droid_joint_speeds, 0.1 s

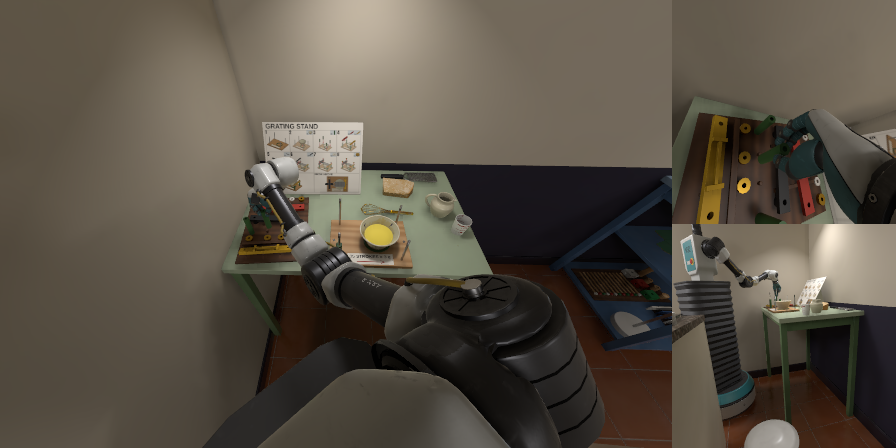R joints 42 -2 70 15 -78 -25, 642 -165 986, 1 1 -100, 89 46 1, 10, tips 16 35 124, 24 61 125, 6 60 125, -10 41 57, -21 41 51. Torso joints 449. Base. Head -36 49. Camera 57 -48 1548, 53 -39 -75, -59 -81 0

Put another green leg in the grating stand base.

[-0.43, 0.59, 0.87, 1.00, -0.50, -0.26, 1.00, 0.010, 0.020, 0.000, 0.000, -0.010, 0.000, 0.000, -0.010, 0.000, 0.004, 0.017, -0.007, -0.007, 0.017, -0.017, 0.000, 0.000, 0.000, 0.00, 0.00, 0.00]
